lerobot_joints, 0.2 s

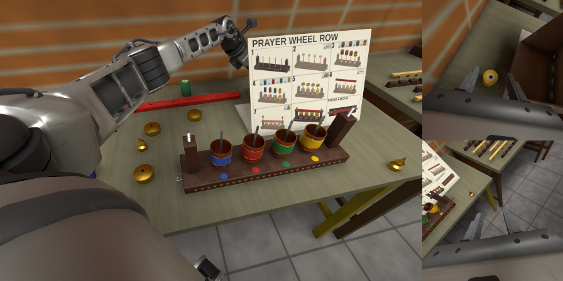R joints 89 93 -62 130 -95 71 32, 413 -339 1017, 70 10 -71, 15 -99 0, 43. L joints 77 35 -63 39 -87 54 -36, 716 322 859, 62 -34 -71, -48 -87 0, 58. Torso joints 297. Base. Head 38 47. Camera 103 50 1170, 54 43 -73, 62 -78 0
{"right_j1.pos": 89.3, "right_j2.pos": 93.1, "right_j3.pos": -62.4, "right_j4.pos": 130.4, "right_j5.pos": -95.1, "right_j6.pos": 71.3, "right_j7.pos": 31.7, "right_grip.pos": 40, "left_j1.pos": 76.6, "left_j2.pos": 34.9, "left_j3.pos": -63.4, "left_j4.pos": 38.7, "left_j5.pos": -87.1, "left_j6.pos": 54.2, "left_j7.pos": -35.7, "left_grip.pos": 53, "t1.pos": 296.9, "forward.pos": 0.0, "left.pos": 0.0, "turn_left.pos": 0.0, "pan.pos": 38.3, "tilt.pos": 46.5}

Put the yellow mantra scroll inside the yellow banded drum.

{"right_j1.pos": 89.3, "right_j2.pos": 93.1, "right_j3.pos": -62.4, "right_j4.pos": 130.4, "right_j5.pos": -95.2, "right_j6.pos": 71.3, "right_j7.pos": 31.7, "right_grip.pos": 40, "left_j1.pos": 75.8, "left_j2.pos": 34.2, "left_j3.pos": -63.2, "left_j4.pos": 37.4, "left_j5.pos": -86.8, "left_j6.pos": 53.4, "left_j7.pos": -36.9, "left_grip.pos": 53, "t1.pos": 296.9, "forward.pos": 0.0, "left.pos": 0.0, "turn_left.pos": 0.0, "pan.pos": 38.3, "tilt.pos": 46.5}
